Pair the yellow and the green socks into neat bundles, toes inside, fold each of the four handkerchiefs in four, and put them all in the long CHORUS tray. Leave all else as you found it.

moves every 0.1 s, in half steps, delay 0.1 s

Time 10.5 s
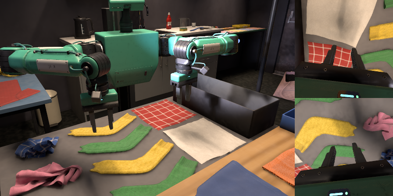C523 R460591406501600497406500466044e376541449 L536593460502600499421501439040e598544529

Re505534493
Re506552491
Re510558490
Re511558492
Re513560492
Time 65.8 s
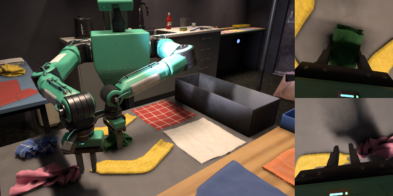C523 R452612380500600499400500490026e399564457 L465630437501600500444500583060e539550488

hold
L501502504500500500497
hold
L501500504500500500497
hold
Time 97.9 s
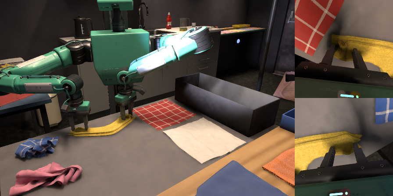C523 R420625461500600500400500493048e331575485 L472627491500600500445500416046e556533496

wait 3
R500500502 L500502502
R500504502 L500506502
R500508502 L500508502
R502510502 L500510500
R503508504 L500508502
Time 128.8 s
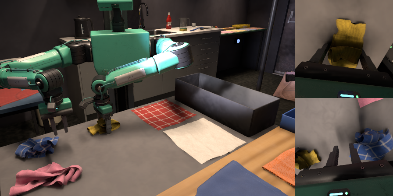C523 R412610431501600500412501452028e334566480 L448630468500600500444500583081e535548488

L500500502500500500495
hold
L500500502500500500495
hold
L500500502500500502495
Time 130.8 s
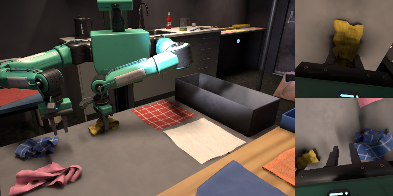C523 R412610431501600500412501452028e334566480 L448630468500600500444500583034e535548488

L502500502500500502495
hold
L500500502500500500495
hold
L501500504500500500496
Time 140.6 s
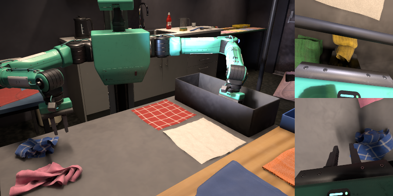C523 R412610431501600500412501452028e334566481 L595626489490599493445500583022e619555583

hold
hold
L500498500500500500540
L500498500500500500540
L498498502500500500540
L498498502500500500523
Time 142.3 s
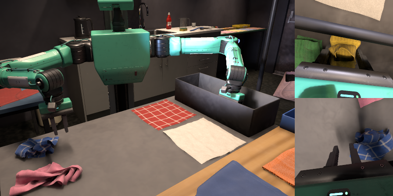C523 R412610431501600500412501452028e334566480 L595627489490599493444500583065e619555583

L501450506
L501440508503500495500
L503434508
L503432506503498495500
L503434506503498495500
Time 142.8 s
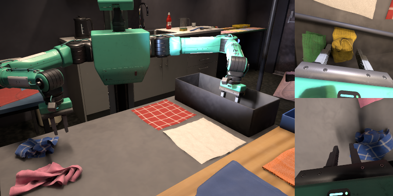C523 R412610431501600500412501452028e334566480 L596613490493600495444500583065e619552584

L503434506505500493500
L501434506505502493500e498478488
L501434506505500495500
L501438506503500495500
L503448504503500495500
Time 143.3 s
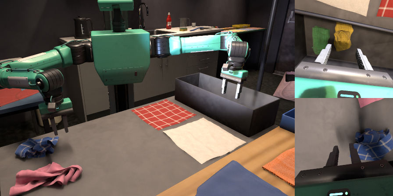C523 R412610431501600500412501452028e334566480 L597596491498600499444500583065e619548582

L501460504
L500472502502500498500
L500484502
hold
L498498502
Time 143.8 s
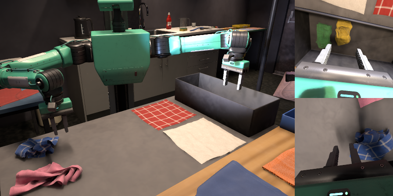C523 R412610431501600500412501452028e334566480 L597589491500600500444500583065e619547581

hold
R501498504500500500512 L496498501500498500475
R513498516 L487496496500492500500
R528496532e509496492 L474492490500484500500
R545496549500498500500e516498487 L459490487500474500500
R556496563e525500481 L451488484500470500500
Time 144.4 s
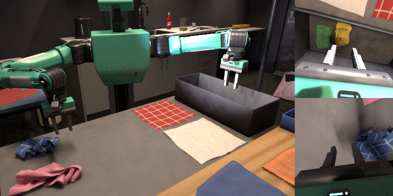C523 R415609434501600500412501452040e334566480 L595588490500600500439500580040e618546580

R561498570500498502500 L447492485500468500500
R561496570500498502500 L447494485500468500500
R561496568500498500500 L447496489500470500500
R563498570 L447496489500472502500
R563498570502496500500 L450496491500474502500
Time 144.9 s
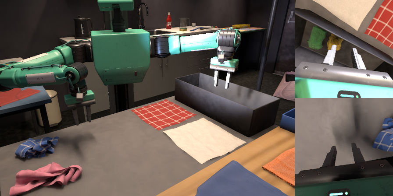C523 R431609451499600500413499450040e342567474 L582587486501600500420500560040e617543572

R561498570 L452498490500474500500
R561498568 L452500492500470500500
R561500570500498500500e564504470 L450502495500468500500
R561500570e564500470 L451506497498468500500
R559500571 L451510497498470500500e491488473
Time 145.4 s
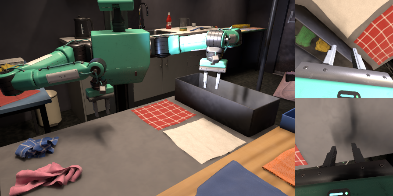C523 R448609468499600500414499448040e357569466 L569587484500600501407500537040e615541564

R559500571500498500500 L453514498500470502500
R561500570 L453516498500470500500
R561500570 L453520500500472500500
R559500571502498498500 L453520500500472500500
R559502571 L451522500500472502500
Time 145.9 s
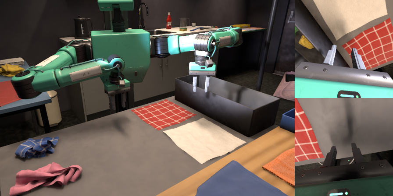C523 R464610486499600499415499447040e377570460 L557591483500600500401500511040e613539557

R559502571500498500500 L451524500500472500500
R561502570500498500500e599500497 L454526502500470500500
R561502568e593470498 L454530502500468500500
R556504565500498500500e587466501 L458532501500464500500
R554504562500496500500 L460532501498464500500
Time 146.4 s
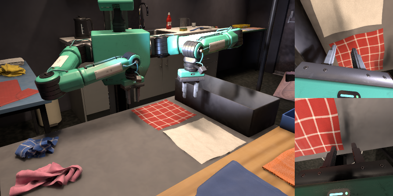C523 R481611504499600500416499446040e402569458 L546598483500600500401500484040e611539549

R551508558 L462538503500468500500
R551512556 L464546502500472500500e489508470
R553522558 L464558502500474500500e488516468
R555532557 L466566502498478500500e491522471
R545538549 L472570503500480502500e491528473
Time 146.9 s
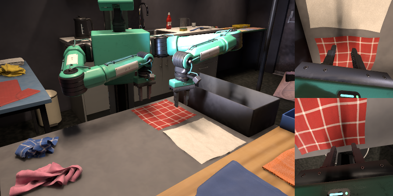C523 R495614519499600500417499444040e424568461 L536610484501600500410501457040e607542541

R532540533 L480564502500482500500e494528479
R516532520 L486550502500486500500e495524485
R506524509 L492536501500492500500e496516489
R501510504 L496518501500496500500
hold
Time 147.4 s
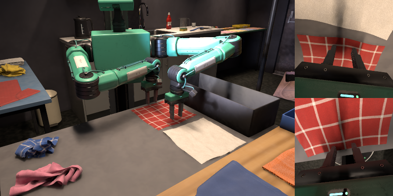C523 R503623526499600500417499444040e434573465 L532625484500600501417500445040e605548536

hold
hold
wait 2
R494500499
hold
hold
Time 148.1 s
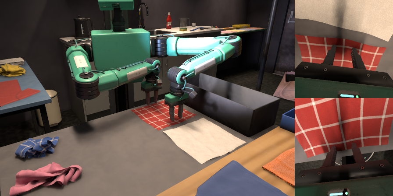C523 R503624526499600500417499444040e434573465 L532626484500600501417500444040e605548536

hold
R498502502 L498502502
R498508502 L498508502
R498514500 L498514500
R498514500 L498514500
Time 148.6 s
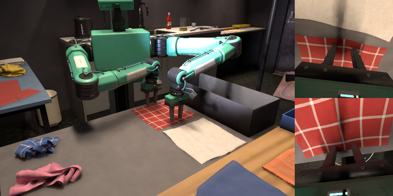C523 R502625526499600500417499444040e434574465 L532627484500600501417500444040e605548536

R498512500 L498512500
R498508502 L498506500
R498504502 L498504500
R498504500 L498504502
R498504500
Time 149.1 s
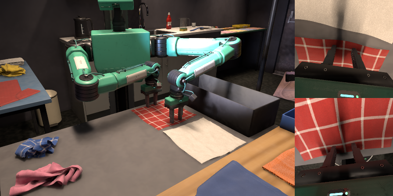C523 R502628526499600500417499444040e433576466 L532629484500600500417500444040e605550535

R498504500
hold
R498504500
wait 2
R498504500500500500490 L498504500500500500490
R498504500500500500490 L498504500500500500490
R498504500500500500490 L498504502500500500490
R498504500500500500490 L498502502
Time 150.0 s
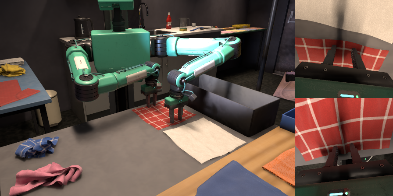C523 R502628526499600500417499444031e433576466 L532629484500600500417500444040e605550535

R498502500500500500490
R498502500500500500490
R498502500500500500490 L498504500500500500490
R498504500500500500494 L498504500500500500490
R498504500500500500494 L498502500500500500490
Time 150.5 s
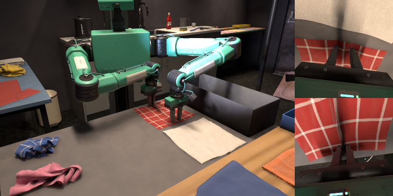C523 R502628526499600500417499444011e433576466 L532629484500600500417500444030e605550535

L500502502500500500490
R498502500 L500504502500500500490
L498504502500500500494
R498504500 L498504502500500500495
L498504500500500500495
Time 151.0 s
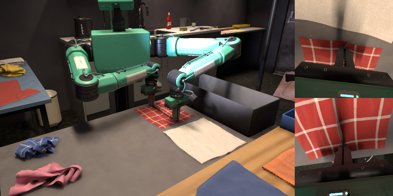C523 R502628526499600500417499444002e433576466 L532629484500600500417500444002e605550535

hold
hold
hold
R498502500
L498502500
R498504500
hold
L498504502
R498502500
hold
R498504500
hold
hold
hold
hold
hold
R498502500
hold
R498504500
hold
hold
hold
hold
R498502500
hold
R498504500
hold
hold
hold
hold
hold
R498502500
hold
R498504500
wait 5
R498502500
hold
R498504500
hold
hold
R498494500 L498492500
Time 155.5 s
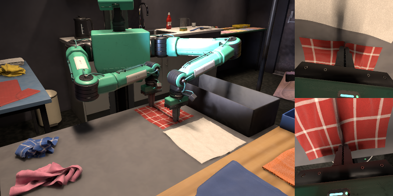C523 R502628526499600500417499444002e433576466 L532629484500600500417500444002e605550535

R498482500 L498482500
R498466500500500498500 L498466500
R498456502 L498456502
R498454500 L498452502
R498454500502500500500 L498452500
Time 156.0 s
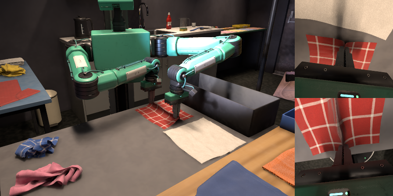C523 R502621526500600500417500444002e434573465 L532623484500600500417500444002e605548536

R498454500 L498452500500498502500
R498454500 L498454500
R496454501 L498452500500500500500
R496452501 L496454501
R494454499 L494454499e494474499
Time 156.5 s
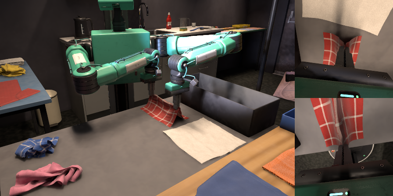C523 R502609526500600501417500444002e434567464 L532611484499600500417500444002e606543538

R493456497 L493454497
R491460495e491454494 L491458495
R491464495e488440492 L491464497
R491472495e487454494 L492472499e497492496
R493482497 L494480499e495496495
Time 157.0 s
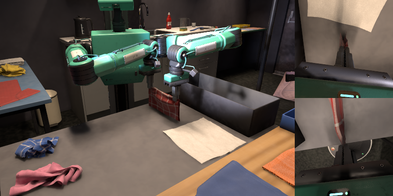C523 R501599525500600500417500444002e433557463 L530600483500600500417500444002e605537538

R496490499 L496490499
hold
hold
R498500502
hold
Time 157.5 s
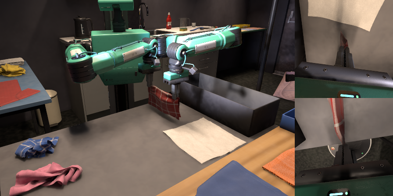C523 R500597524500600501417500444002e432554463 L530599483500600500417500444002e604536538

hold
hold
R498500502
hold
hold
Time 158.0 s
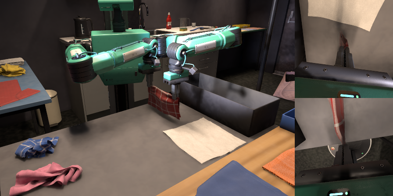C523 R500598525500600501417500444002e432554463 L530599483500600500417500444002e604536538

hold
hold
hold
R496500501 L496498501
R494506499501500496500 L493504497502500498500
R489512496503500493500 L489512496505500493500
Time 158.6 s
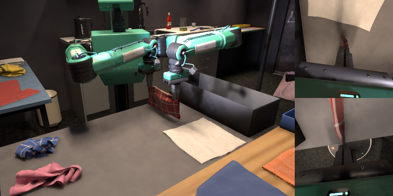C523 R500598524501600501417501444002e431555463 L530599482500600500417500444002e604536537

R482520491505500491500 L482520491506500491500
R478524488506500491500 L476524488506500489500
R477524486508500488500 L473526486506500489500
R475524486508500488500 L475524486506500489500
R473522486506500489500 L473522484506500489500
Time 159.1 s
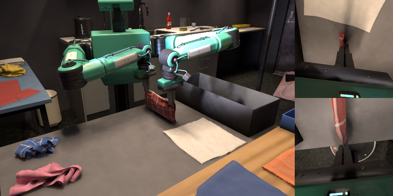C523 R496604521509599506418511444002e422561460 L525605480508599506418510444002e598537528

R473522484506500491500 L473520484506500489500
R473520483506500491500 L471520485506500491500
R473520483506500491500 L473520483506500491500
R473520484506500489500 L473520483506500491500
R473520484506500489500 L471520485506500491500e454500457
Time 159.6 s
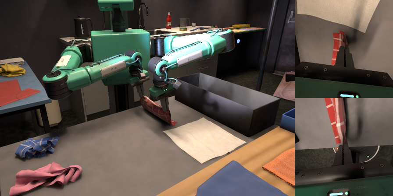C523 R489609517518598512419521445002e407569458 L518611475518598512419521445002e588538516

R473520484506500491500 L473520484506500491500e454502459
R473520484506500491500 L473520484506500491500
R473522484506500491500 L473520484506500491500
R475522484506500491500 L473520484506500491500
R475520484506500491500 L475520482506500489500
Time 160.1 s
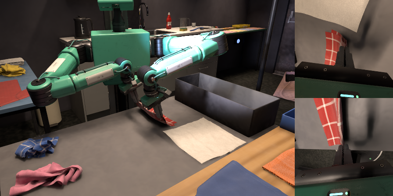C523 R482616512527595518422532447002e386579460 L511617470526595519422532447002e574539504

R475520484506500491500 L475522484506502489500
R473520483506502491500 L473520484505502491500
R473520483506502491500 L473518484505500491500
R473518483505500491500 L473518483505500493500
R473518484505500493500 L473518483505500493500
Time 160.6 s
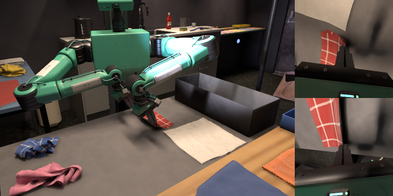C523 R475621507535591523425542449002e369584465 L504623465535591523425542449002e562543496

R475516484505500493500 L475516484503500493500
R479514487503500495500 L478514488503500495500
R484508491503500495500 L484510491503500495500
R489506494 L489504494
R495502497 L495500497
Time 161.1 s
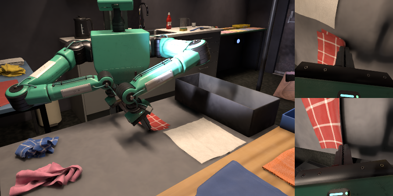C523 R469625504539588526427547451002e359586469 L499626462539588526427547451002e554546493

L498498500500500500500
hold
hold
R500498502500500498500
hold
L502500502
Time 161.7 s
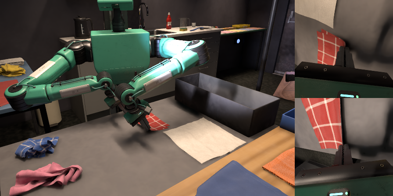C523 R469625504539588526427547451002e358587470 L498626462539588526427547451002e553547492

hold
hold
L502498502
hold
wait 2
R500500502500500500518 L500498502500500500518
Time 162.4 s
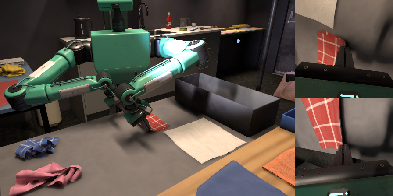C523 R469625504540588526427547451002e358587470 L499626462539588526427547451002e553547492

hold
hold
hold
hold
hold
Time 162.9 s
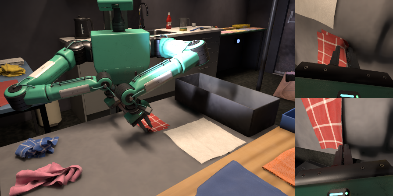C523 R469625504540588526427548451014e357587470 L499626462539588526427547451020e553547492

hold
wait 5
R504496501
hold
hold
hold
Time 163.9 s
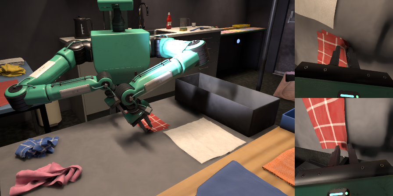C523 R470625504540588526427548451020e358587470 L499626462539588526427547451020e553547492

R493494497498500502500 L491494497
R484490493499500504500 L482488491498500502500
R475480484497500507500 L478478488497502505500e483488495
R470474479495500507500 L478472488493502507500
R469468475494500509500 L480466489492502512500
R471466473492500512500 L484466493490504514500
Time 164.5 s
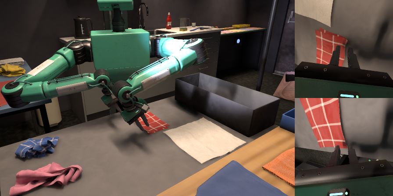C523 R464621500536590524425543450020e354581470 L494622459536590523425543450020e551544492

R475468474494500511500 L491468494490504514500
R480472477494500509500 L493472497492502512500
R485480484495500507500 L496478499495502507500
R490484490 L496484501497502505500
hold
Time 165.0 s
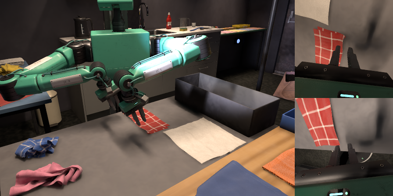C523 R458614494529594519422535448020e352575470 L491615457528595517420532450020e554541494

L500496502
hold
R500498502
R500498502498500500520 L502498502500500502520
R495496495498500502500 L503494506499508504500
R492494487497500505500 L504488511499516504500
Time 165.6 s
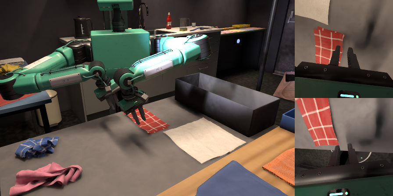C523 R458613493528594519422534448027e352574470 L491614457526595516419531450020e555541494

R488490478497500505500e490478500 L505482517497526507500
R485486472495500507500e492478499 L505480519498532511500e527488516
R484486468495500507500 L508480521498536511500
R485488470495500507500 L506480523498536511500
R487490470495500507500 L505484526498536511500
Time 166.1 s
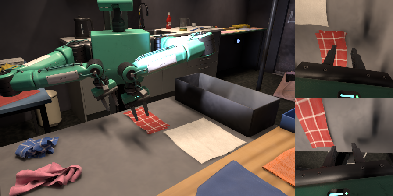C523 R454611487524596516420529447040e350570470 L492611461522597509408524470040e561538497

R489488470495500507500 L505486526498534513500
R489490470493500507500 L505488526498534511500
R490492469493500507500 L505490526498536511500
R491494471495500507500 L505492528498536511500
R493496473495500507500 L505494528498534511500e530502519
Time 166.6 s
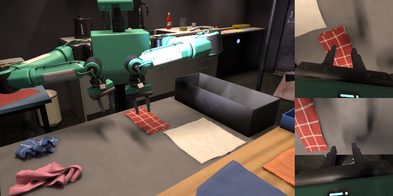C523 R451608479518598512419521446040e349567470 L493607467514599501401514501040e570538502

R495496472495500507500 L503498528500534510500
R495498472495500507500 L503500528501536506500
R497498472495500507500 L503502530503538506500
R497498472493500507500 L501500530503538504500
R497498472493500507500 L501502530503536504500
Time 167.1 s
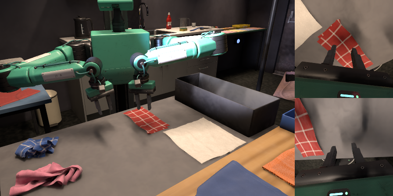C523 R449608471512599508418514445040e351565469 L494607474507600498406507532040e577539506

R499500472495500507500 L500504533501536504500
R499500472495500507500 L500506533501536504500
R501498471495500507500 L500506533503536504500e512506508
R503498473495500507500 L498508535503538504500e507504507
R503498473495500507500 L498510535502536502500
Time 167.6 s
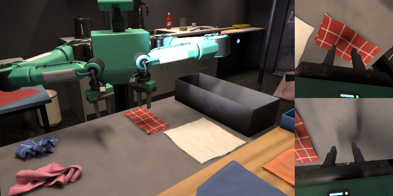C523 R449608463505600504417507445040e354564467 L494609482502600498421503561040e581542509

R504498475495500505500 L498512533502534502500
R504498479495500505500 L497510529503528504500
R503500485497500505500 L498508523501522504500
R502498489 L499506518500516502500
R501498496498500500500
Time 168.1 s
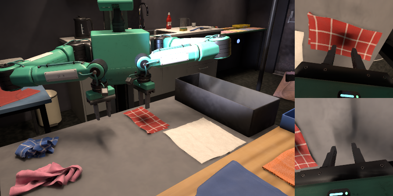C523 R449608457500600500417500444040e357563465 L494611489500600500441500581040e583544510

hold
hold
hold
L500510502
L500524502
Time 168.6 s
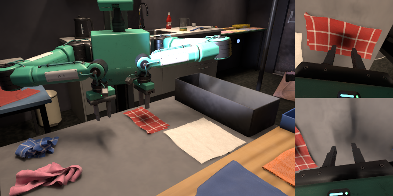C523 R450608456500600500417500444040e358563465 L494612490499600500444500583040e584544510

L500538502
L500546502
L500546502
L500540502
L500528500500500498500
